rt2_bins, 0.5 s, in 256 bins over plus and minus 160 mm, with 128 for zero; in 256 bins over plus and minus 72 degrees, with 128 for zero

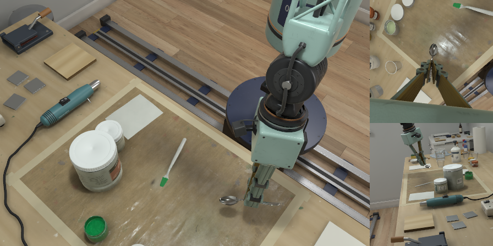R 758 244 90, 24 8 -97, -84 -48 -24, 6. Camera 1135 345 851, -46 -38 -80, -64 77 1

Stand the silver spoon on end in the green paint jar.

0 176 111 153 156 132 78 245
